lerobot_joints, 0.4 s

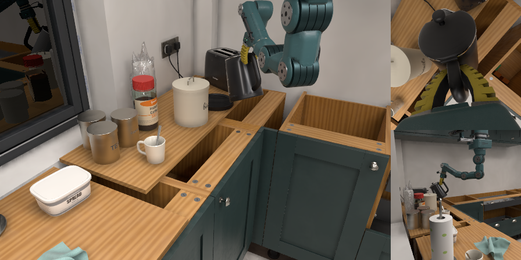R joints 49 -2 74 48 5 -105 -10, 287 -398 278, 24 -15 -96, -60 -80 -2, 13. Torso joints 629. Base. Camera -170 934 695, 42 -77 -48, -88 -47 0
{"j1.pos": 49.4, "j2.pos": -1.5, "j3.pos": 74.4, "j4.pos": 47.5, "j5.pos": 4.8, "j6.pos": -104.5, "j7.pos": -10.2, "grip.pos": 14, "t1.pos": 629.4, "forward.pos": 0.0, "left.pos": 0.0, "turn_left.pos": 0.0}

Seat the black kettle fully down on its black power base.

{"j1.pos": 43.7, "j2.pos": 31.7, "j3.pos": 50.7, "j4.pos": 25.7, "j5.pos": 0.0, "j6.pos": -91.0, "j7.pos": 2.9, "grip.pos": 10, "t1.pos": 629.8, "forward.pos": 0.0, "left.pos": 0.0, "turn_left.pos": 0.0}
